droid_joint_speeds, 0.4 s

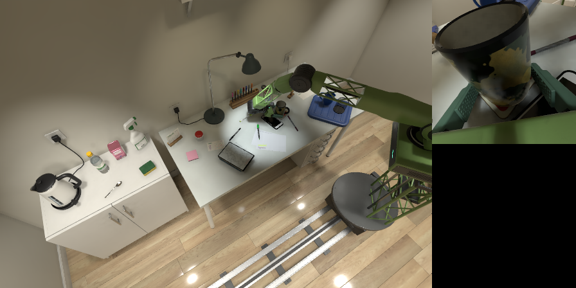R joints 4 83 66 -33 90 -19, 851 -184 26, -74 -51 -44, -56 83 0, 91. Torso joints 816. Base. Camera 683 1092 1415, 30 -48 -83, -90 -43 -7

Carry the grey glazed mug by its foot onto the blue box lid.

[0.00, 0.00, 0.02, -0.01, -0.02, 0.01, 0.13, 0.000, 0.000, 0.000, 0.000]
